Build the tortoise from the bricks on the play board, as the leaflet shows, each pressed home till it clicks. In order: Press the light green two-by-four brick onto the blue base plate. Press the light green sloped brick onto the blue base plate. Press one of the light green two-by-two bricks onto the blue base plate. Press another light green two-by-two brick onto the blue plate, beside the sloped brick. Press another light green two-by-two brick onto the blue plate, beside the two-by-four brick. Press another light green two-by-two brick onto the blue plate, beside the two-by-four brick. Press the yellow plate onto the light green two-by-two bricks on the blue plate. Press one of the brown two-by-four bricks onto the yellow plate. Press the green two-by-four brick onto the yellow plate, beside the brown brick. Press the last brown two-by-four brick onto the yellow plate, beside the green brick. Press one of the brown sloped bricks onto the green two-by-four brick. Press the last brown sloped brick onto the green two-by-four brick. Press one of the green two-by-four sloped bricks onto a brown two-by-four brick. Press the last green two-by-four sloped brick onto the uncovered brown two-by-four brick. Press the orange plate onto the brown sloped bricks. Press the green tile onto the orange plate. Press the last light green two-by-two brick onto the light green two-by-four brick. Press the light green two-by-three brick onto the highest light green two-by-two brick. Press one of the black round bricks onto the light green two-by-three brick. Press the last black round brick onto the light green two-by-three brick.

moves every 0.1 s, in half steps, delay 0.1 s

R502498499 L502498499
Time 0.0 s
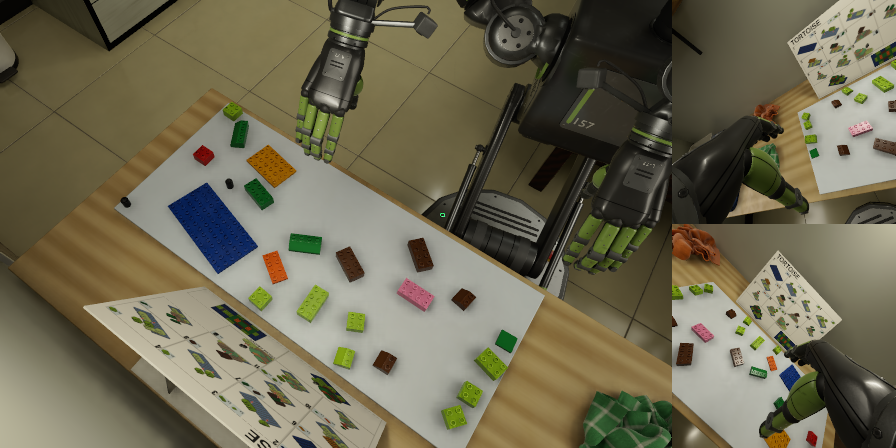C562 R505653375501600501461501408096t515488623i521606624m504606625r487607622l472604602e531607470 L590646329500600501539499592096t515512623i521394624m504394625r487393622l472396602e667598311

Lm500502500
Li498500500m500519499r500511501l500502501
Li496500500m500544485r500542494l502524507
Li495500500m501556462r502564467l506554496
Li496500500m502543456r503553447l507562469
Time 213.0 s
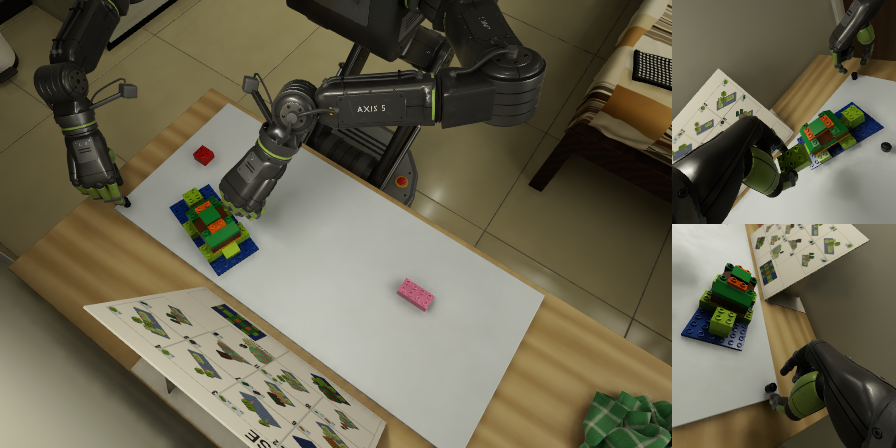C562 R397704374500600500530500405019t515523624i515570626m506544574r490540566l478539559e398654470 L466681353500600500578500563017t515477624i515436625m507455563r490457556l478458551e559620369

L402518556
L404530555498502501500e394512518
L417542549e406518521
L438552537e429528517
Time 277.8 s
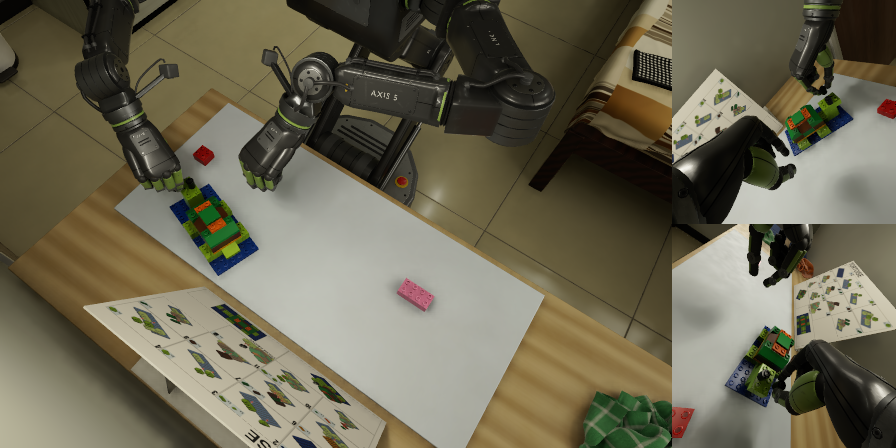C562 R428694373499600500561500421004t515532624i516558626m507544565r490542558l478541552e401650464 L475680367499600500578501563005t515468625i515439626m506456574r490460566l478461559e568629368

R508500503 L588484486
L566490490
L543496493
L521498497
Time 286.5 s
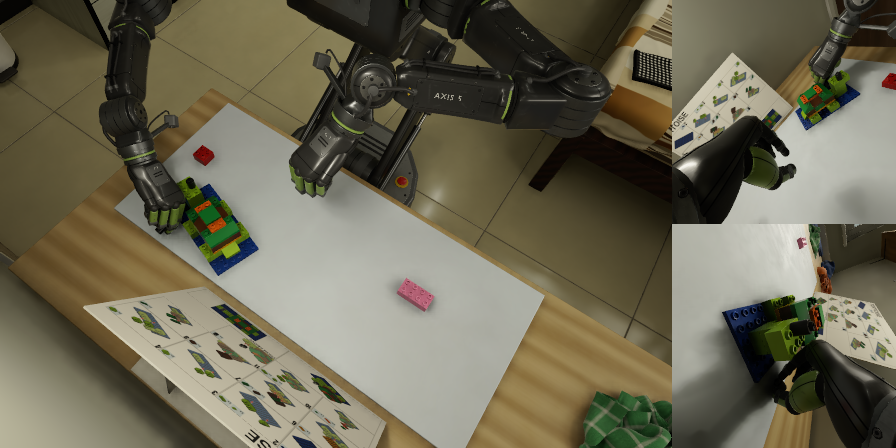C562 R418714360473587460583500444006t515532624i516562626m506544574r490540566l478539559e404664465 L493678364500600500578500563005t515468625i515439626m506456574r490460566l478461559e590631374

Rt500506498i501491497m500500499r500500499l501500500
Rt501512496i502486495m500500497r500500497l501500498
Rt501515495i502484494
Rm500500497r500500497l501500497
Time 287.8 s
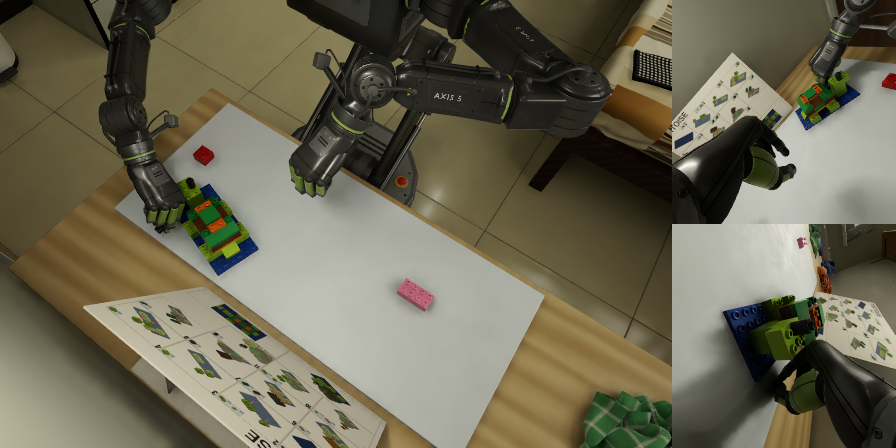C562 R418714360473587460583500444003t515533624i516558626m506544565r490540558l479541553e404664465 L493678364500600500578500563005t515468625i515439626m506456574r490460566l478461559e590631374

R497478499t501507498i501493498r500501499l500501499
R494460496501500497500r499502500
R494462505507506490500m500500501l500500501
R490478518517512484500r500501501
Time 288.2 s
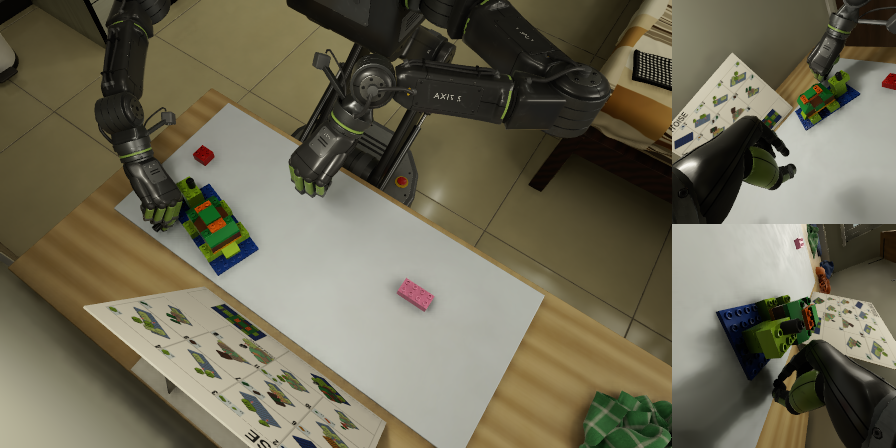C562 R417710360473588461583500444004t515533624i516559626m507544563r490541557l478542551e404662464 L493678364500600500578500563005t515468625i515439626m506456574r490460566l478461559e590631374

R489488525521514479500m500500502
R491490524521516479500
R489490523521516479500
R489490523521516479500
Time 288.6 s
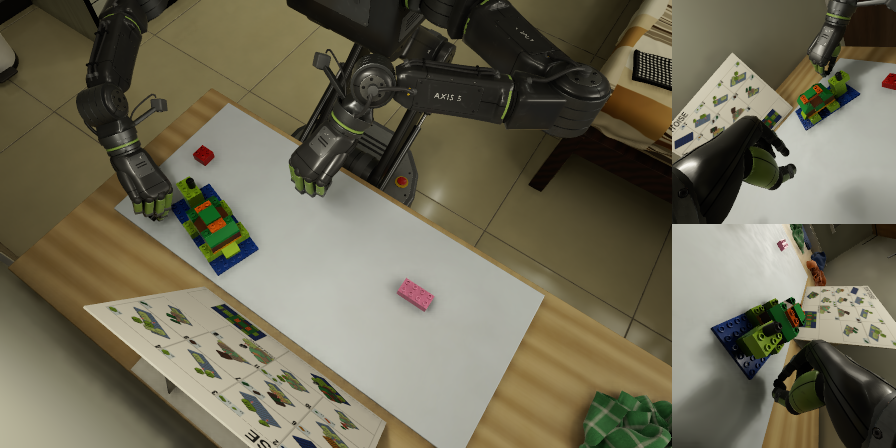C562 R416707364481595473577497437004t515533624i516559626m507544565r490542557l478542552e403659464 L493678364500600500578500563005t515468625i515439626m506456574r490460566l478461559e590631374

R489492525521514479500e500484496
R489492525521514479500
R488490526521516479500
R489492525521516479500
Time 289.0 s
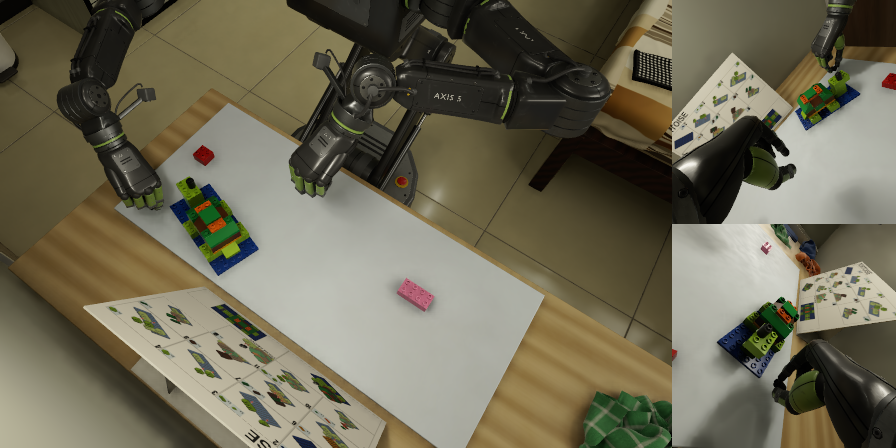C562 R413706370497600493568497427004t515533624i516559626m507544565r490542558l478542552e403657463 L493678364500600500578500563005t515468625i515439626m506456574r490460566l478461559e590631374

R489492525521516479500
R491492524520514477500
R496498524518514476500
R501506526514516474500
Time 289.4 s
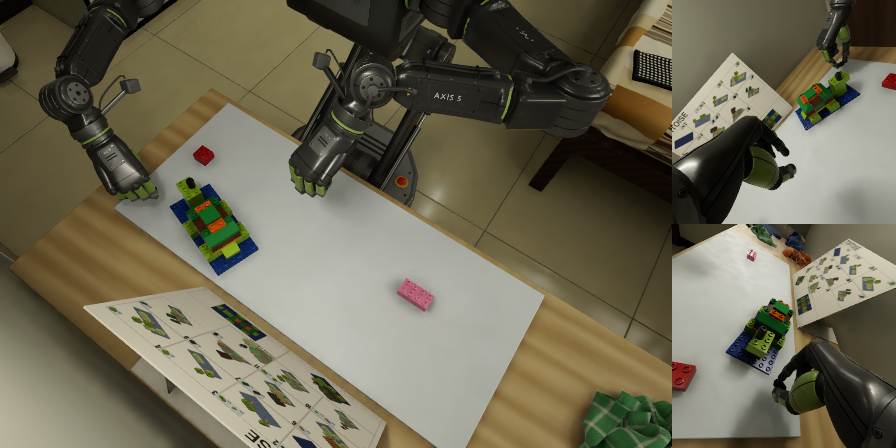C562 R412704375513599508558499419004t515533624i516559626m507544565r490542558l478542552e404656462 L493678364500600500578500563005t515468625i515439626m506456574r490460566l478461559e590631374

R504508527512516474500
R503508525512514474500
R505508524512514473500
R505510526513516472500
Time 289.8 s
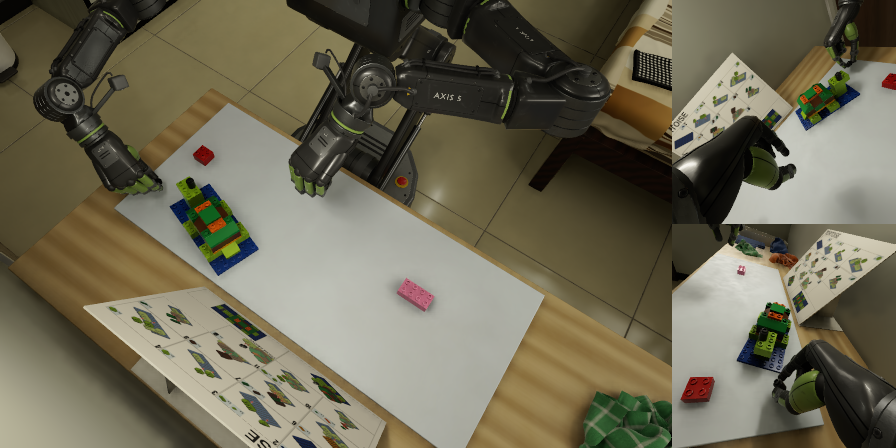C562 R413706381533593516548498412004t515533624i516559626m507544565r490542558l478542552e403659464 L493678364500600500578500563005t515468625i515439626m506456574r490460566l478461559e590631374

R503508525513516472500
R503508525512516473500
R505510526512514473500
R505508526512514473500
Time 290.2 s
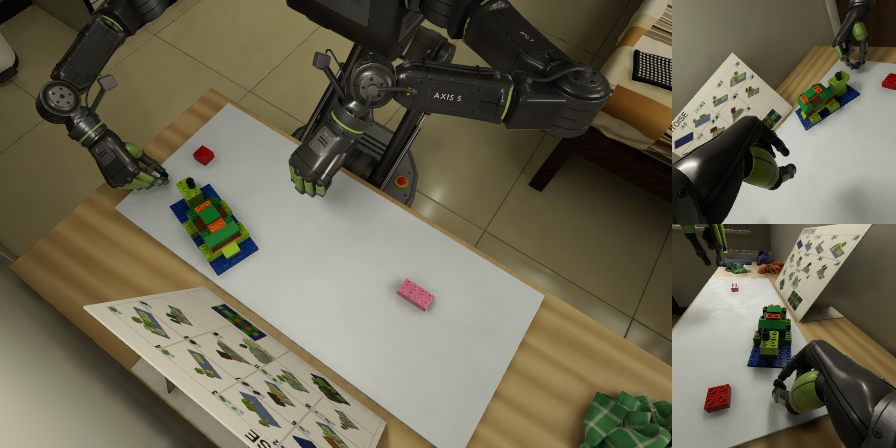C562 R414708386554582519537497407004t515533624i516559626m507544565r490542558l478542552e402664468 L493678364500600500578500563005t515468625i515439626m506456574r490460566l478461559e590631374

R504510527512516473500
R505508524512514474500e495514522
R503504516509508485500
hold
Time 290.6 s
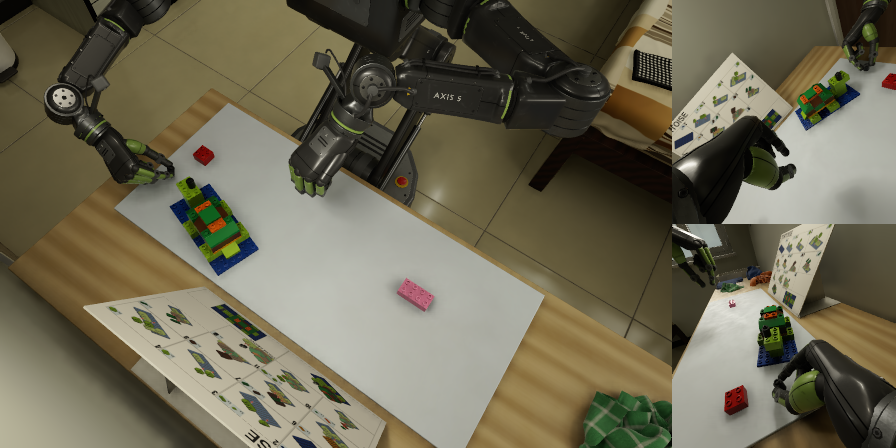C562 R416710391571567519526500403004t515533624i516559626m507544565r490542558l478542552e400669474 L493678364500600500578500563005t515468625i515439626m506456574r490460566l478461559e590631374

hold
hold
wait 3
R503498501
hold
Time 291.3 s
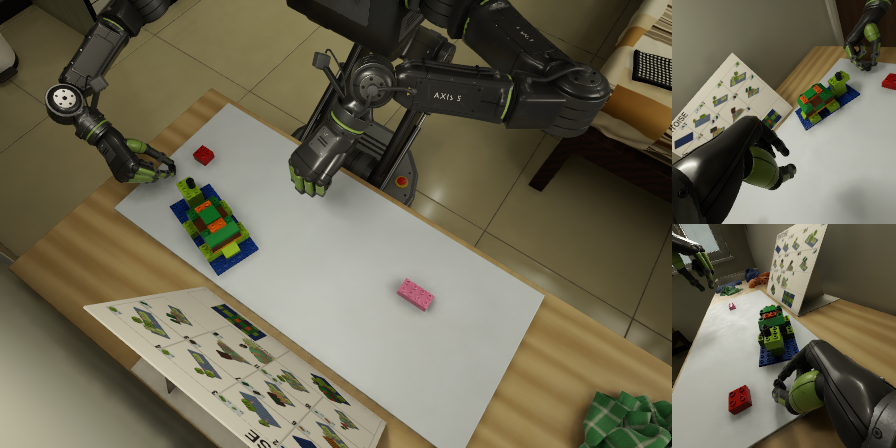C562 R416710392573566519525501403004t515533624i516559626m507544565r490542558l478542552e400669474 L493678364500600500578500563005t515468625i515439626m506456574r490460566l478461559e590631374

hold
hold
R501506502
R501512502
R501510502
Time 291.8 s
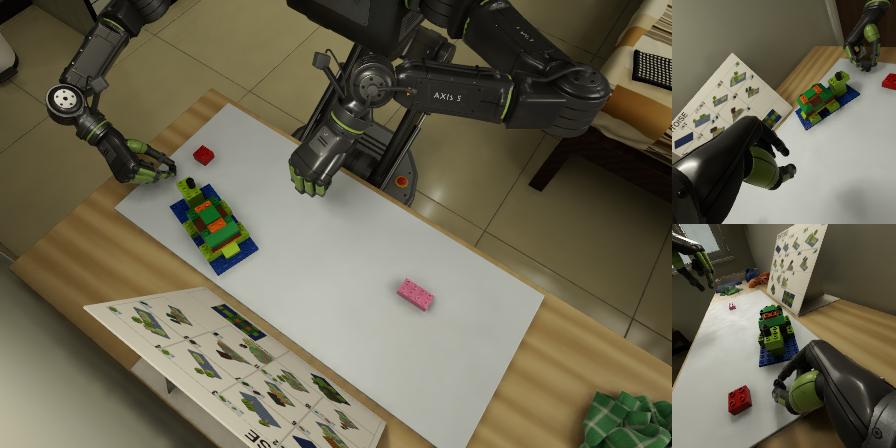C562 R417710392573566519525501403004t515533624i516559626m507544565r490542558l478542552e400669474 L493678364500600500578500563005t515468625i515439626m506456574r490460566l478461559e590631374

R501506502
hold
R501500502
R501500502
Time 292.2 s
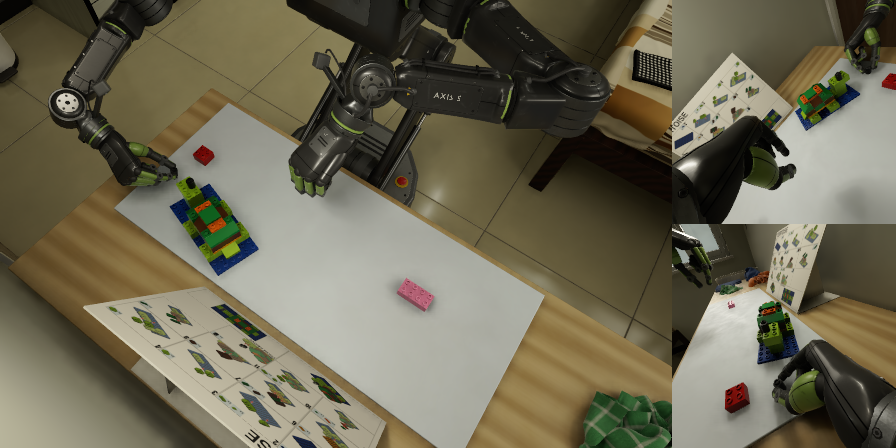C562 R417713392573566519525501403004t515533624i516559626m507544565r490542558l478542552e401670473 L493678364500600500578500563005t515468625i515439626m506456574r490460566l478461559e590631374

hold
hold
Rt501506499i501495499
Rt500502500i500498500
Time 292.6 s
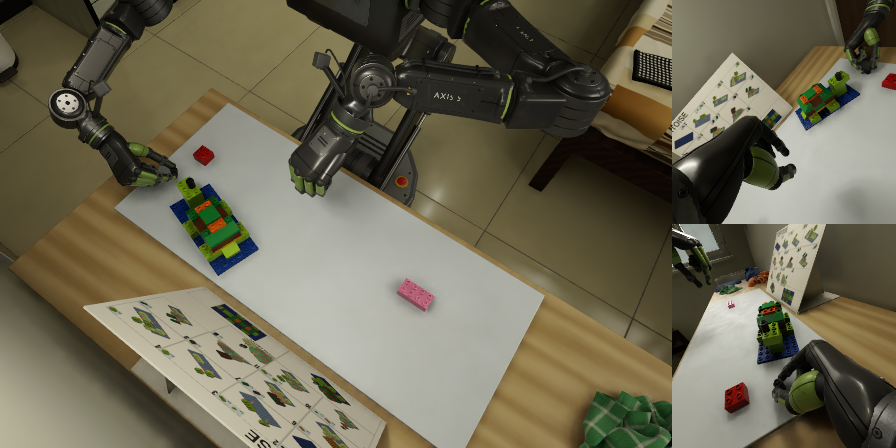C562 R417713392573566519525500403004t515533624i516559626m507544565r490542558l478542552e401670473 L493678364500600500578500563005t515468625i515439626m506456574r490460566l478461559e590631374

Rt500499500i500501500
Rt500496500i500503500
Rt500495499i500505499
Rt500490500i499512499m500499503r500498503l500500502
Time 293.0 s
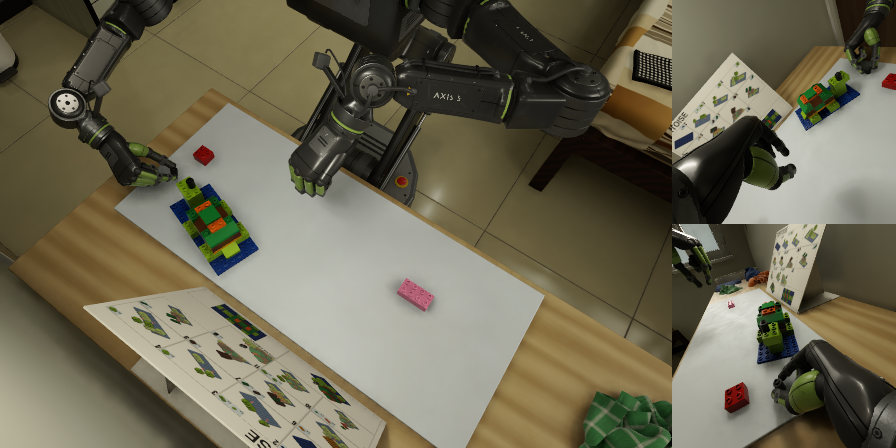C562 R416713392573566519525501403006t516531625i516560626m507544565r490542558l478542552e401670473 L493678364500600500578500563005t515468625i515439626m506456574r490460566l478461559e590631374

R501496502t499494500i499509499m500499504r500497504l501497503
Ri499505500r500497504l500499503
Rm500500502r500500505
Ri500499500m500500502l500500502
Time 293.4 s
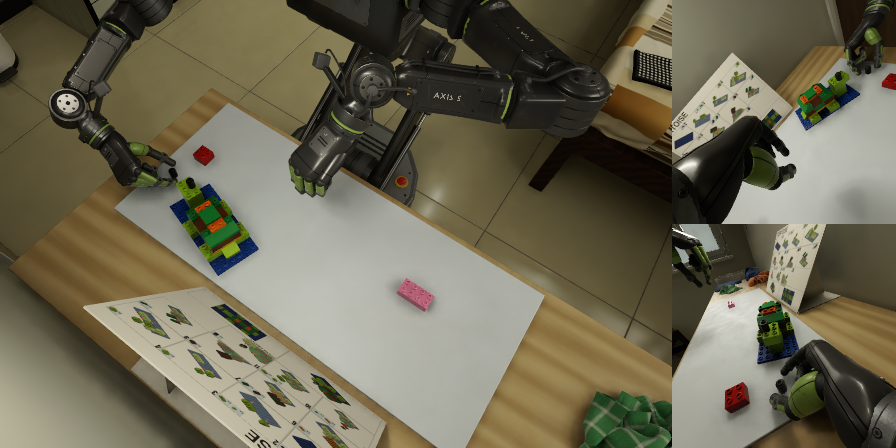C562 R417713392573566519525501403018t515524624i515570625m507543569r490539561l478539555e401670473 L493678364500600500578500563005t515468625i515439626m506456574r490460566l478461559e590631374

Rt500501500m500500502r500501503
Rm500500502r500500502
Rm500500502l500500502
Rm500500502
Rm500500502
Rm500500502l501500501
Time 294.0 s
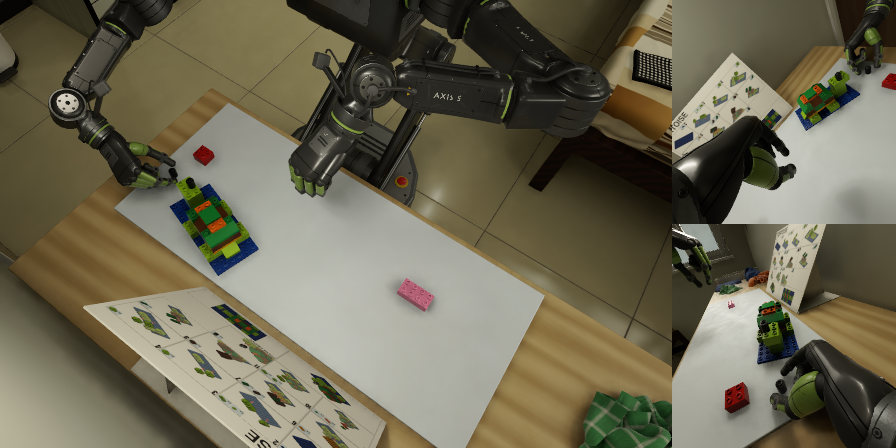C562 R417713392573566519525501403017t515524624i515570625m507543572r490540566l478540558e401670473 L493678364500600500578500563005t515468625i515439626m506456574r490460566l478461559e590631374

R501498502498500501500
R502494504494500516500
R504492505492500530500l500499501
R504488505490500535500
R503488503490500535500
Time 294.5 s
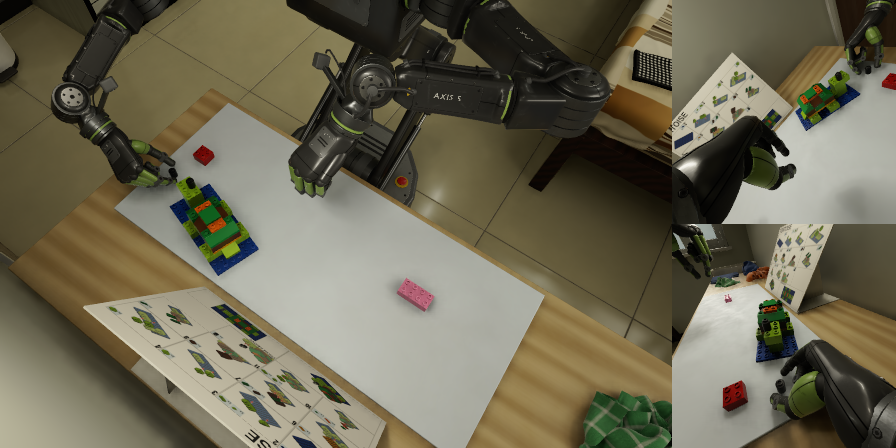C562 R417712392565574517525500403017t515524624i515570625m507543574r490540566l479539559e399669478 L493678364500600500578500563005t515468625i515439626m506456574r490460566l478461559e590631374

R505490502490500535500
R506492504490500535500
R506494504491500537500
R506494504491502537500
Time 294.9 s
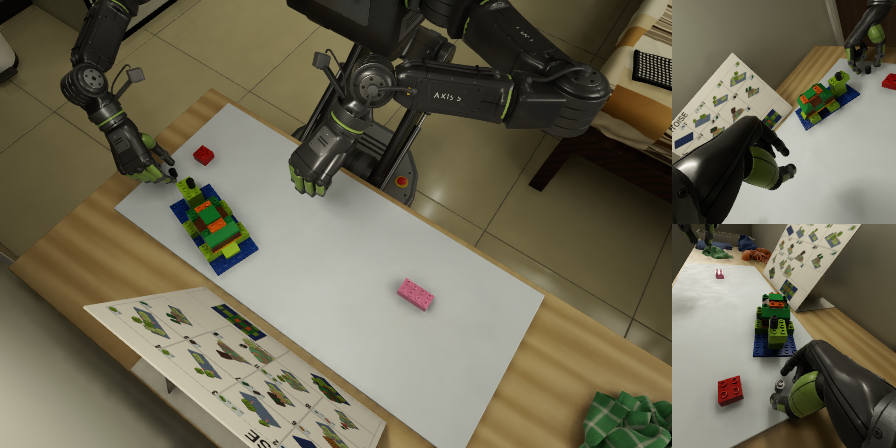C562 R417711392543590511525500403017t515524624i515570625m507543574r490540566l479539560e394664484 L493678364500600500578500563005t515468625i515439626m506456574r490460566l478461559e590631374

R506494504490500535500
R506496504490500535500e490472511
R506500504490500535500
R506502504491500533500
